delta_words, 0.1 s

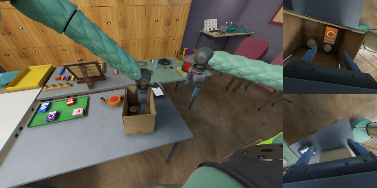R 311 438 520, 0 100 0, 4 0 -100, 110. L 5 515 456, 0 100 1, 4 1 -100, 80. Base. Camera 751, 0 68 73, 100 0 0

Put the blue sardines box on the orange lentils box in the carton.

R right 0 tipaway 0 L left 22 up 34 away 4 cw 2 tipleft 1 B500500500
